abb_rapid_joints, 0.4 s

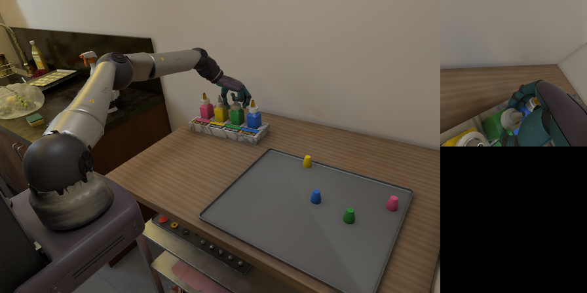R joints -35 80 -57 38 21 59 67, 778 131 114, 2 -3 -100, 64 -77 4, 47, tips 15 16 124, 24 77 125, 6 78 125, -10 40 63, -21 39 56. Torso joints 772. Base. Camera -97 -552 627, 63 57 -53, 62 -78 -11
MoveAbsJ [-34.5,80.1,-56.7,37.9,20.8,58.6,67.3], vmax, fine, tool0;
g_MoveTo 47.0;
Set_thumb [14.7,15.6,123.8];
Set_index [23.6,77.5,125.2];
Set_middle [6.1,77.9,125.0];
Set_ring [-9.7,40.0,63.3];
Set_little [-21.5,38.9,56.3];
Set_torso [771.8];
Set_base [0.0,0.0,0.0];

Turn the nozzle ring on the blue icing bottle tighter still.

MoveAbsJ [-35.2,78.5,-55.9,40.7,20.8,55.7,63.6], vmax, fine, tool0;
g_MoveTo 53.7;
Set_thumb [14.8,9.8,123.8];
Set_index [23.8,83.4,125.2];
Set_middle [6.1,82.9,125.0];
Set_ring [-9.7,39.9,66.3];
Set_little [-21.1,38.9,59.1];
Set_base [-0.2,0.0,0.0];
